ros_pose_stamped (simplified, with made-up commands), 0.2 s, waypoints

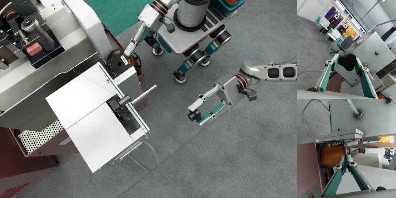R 523 125 889, 87 13 -48, 47 13 87, 4. L 471 479 893, 100 0 0, 0 -83 56, 54. Camera 670 471 1578, -13 -20 -97, -80 60 -2
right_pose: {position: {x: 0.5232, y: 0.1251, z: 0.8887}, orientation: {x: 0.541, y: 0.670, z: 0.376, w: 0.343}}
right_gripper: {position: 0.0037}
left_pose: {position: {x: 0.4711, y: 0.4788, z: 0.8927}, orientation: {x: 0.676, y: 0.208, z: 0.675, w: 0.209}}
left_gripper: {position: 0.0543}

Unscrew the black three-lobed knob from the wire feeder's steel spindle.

right_pose: {position: {x: 0.5226, y: 0.1353, z: 0.8878}, orientation: {x: 0.542, y: 0.671, z: 0.380, w: 0.334}}
right_gripper: {position: 0.0000}
left_pose: {position: {x: 0.4715, y: 0.4803, z: 0.8916}, orientation: {x: 0.676, y: 0.208, z: 0.675, w: 0.209}}
left_gripper: {position: 0.0451}
